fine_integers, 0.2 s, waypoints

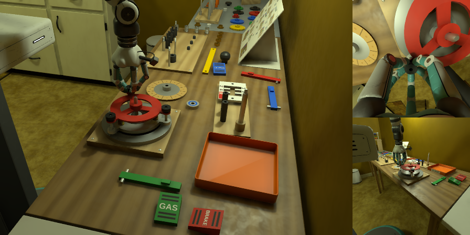R 406 229 105, 0 -1 -100, -93 -37 1, 24, tips 0 -20 146, 18 -6 146, 11 16 145, -12 16 146, -19 -6 146. Camera 787 -616 613, -21 80 -56, 96 27 2
40558,22904,10502,25930,-17604,13,2399,0,-2046,14584,1799,-593,14614,1132,1576,14540,-1188,1623,14582,-1887,-639,14603

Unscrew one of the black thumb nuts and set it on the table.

40576,22880,10691,25889,-17670,15,937,0,-1697,14435,1347,-494,14414,1032,1226,14391,-990,1223,14383,-1442,-490,14408
